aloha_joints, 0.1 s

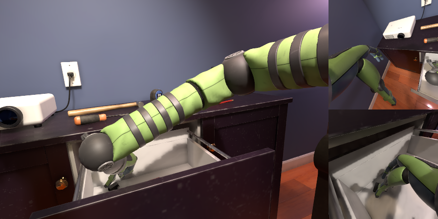R joints 42 83 54 88 -137 95 171, 742 -379 625, 52 -14 -84, -26 -97 0, 27, tips 16 10 146, 15 69 143, 6 35 80. L joints -45 38 -14 80 -37 48 51, 670 -69 1054, 0 0 -100, -100 0 0, 118, tips 15 27 141, 23 -110 144, 6 -110 144. Torso joints 369. Camera 364 0 965, 43 -87 -23, -90 -42 -7
[-0.790, 0.656, -0.245, 1.389, -0.653, 0.830, 0.887, 1.00, 0.015, 0.027, 0.141, 0.023, -0.110, 0.144, 0.006, -0.110, 0.144, 0.728, 1.448, 0.950, 1.529, -2.398, 1.653, 2.980, 0.23, 0.016, 0.010, 0.146, 0.015, 0.069, 0.143, 0.006, 0.035, 0.080, 0.369]

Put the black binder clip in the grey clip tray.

[-0.791, 0.655, -0.245, 1.389, -0.652, 0.830, 0.887, 1.00, 0.015, 0.027, 0.141, 0.023, -0.110, 0.144, 0.006, -0.110, 0.144, 0.698, 1.489, 0.927, 1.422, -2.416, 1.594, 2.957, 0.21, 0.015, 0.012, 0.146, 0.015, 0.069, 0.143, 0.006, 0.034, 0.081, 0.370]
